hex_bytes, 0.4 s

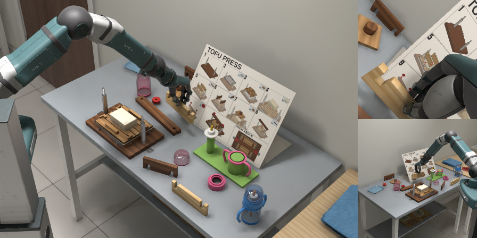R 16 1217 1538, 7 99 -8, 75 0 66, 7, tips 16 34 124, 21 56 125, 5 56 126. Base. Camera 2137, 1 65 76, 100 -1 0

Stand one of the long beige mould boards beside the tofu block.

7827F372C7FC7FF832FFF800800800800800800800800800800800800
